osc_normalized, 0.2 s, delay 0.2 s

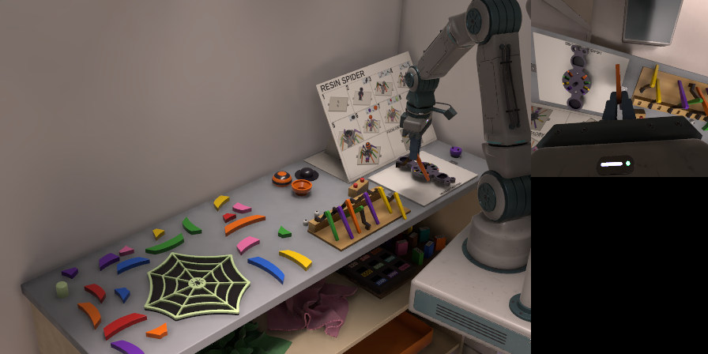R 408 -227 140, -1 0 -100, -18 98 0, 8. Base. Camera -400 1453 1108, 54 -68 -50, -78 -62 0

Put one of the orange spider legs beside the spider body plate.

[-0.081, -0.292, 0.002, 0.009, 0.007, 0.155, 1.00, 0.000, 0.000, 0.000]
